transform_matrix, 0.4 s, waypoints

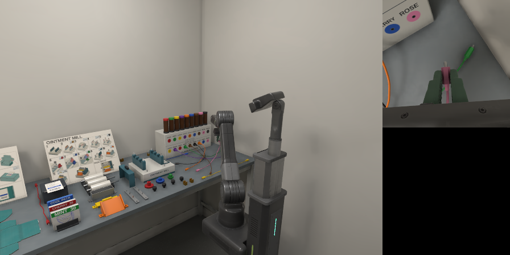R 629 -438 104, 41 -19 -89, -43 -90 0, 12. Base. Camera -720 867 732, 77 -58 -27, -60 -80 -1
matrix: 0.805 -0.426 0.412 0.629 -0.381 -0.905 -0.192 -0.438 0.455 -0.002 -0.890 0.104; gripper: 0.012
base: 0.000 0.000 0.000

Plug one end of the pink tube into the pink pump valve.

matrix: 0.889 -0.030 0.457 0.701 -0.029 -1.000 -0.008 -0.441 0.457 -0.006 -0.889 0.078; gripper: 0.000
